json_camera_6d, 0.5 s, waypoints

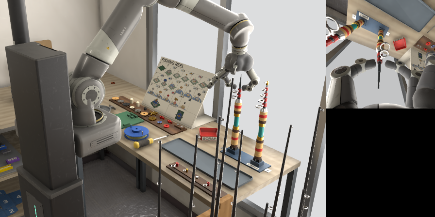R 318 -84 1589, 11 80 59, -88 -19 43, 21, tips 0 -24 158, 30 120 161, 0 21 161, -30 120 161. Base. Camera 856, 1 -92 -39
{"arm": {"position": [0.318, -0.084, 1.589], "rotation": [-0.455, 0.566, -0.688, -0.884, -0.190, 0.428], "gripper": 0.021, "thumb": [0.000, -0.024, 0.158], "index": [0.030, 0.120, 0.161], "middle": [0.000, 0.021, 0.161], "ring": [-0.030, 0.120, 0.161]}, "base": [0.000, 0.000, 0.000]}

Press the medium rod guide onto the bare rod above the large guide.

{"arm": {"position": [0.302, -0.091, 1.557], "rotation": [-0.455, 0.566, -0.688, -0.884, -0.190, 0.428], "gripper": 0.021, "thumb": [0.000, -0.024, 0.158], "index": [0.030, 0.124, 0.158], "middle": [0.000, 0.021, 0.160], "ring": [-0.030, 0.124, 0.158]}, "base": [0.000, 0.000, 0.000]}
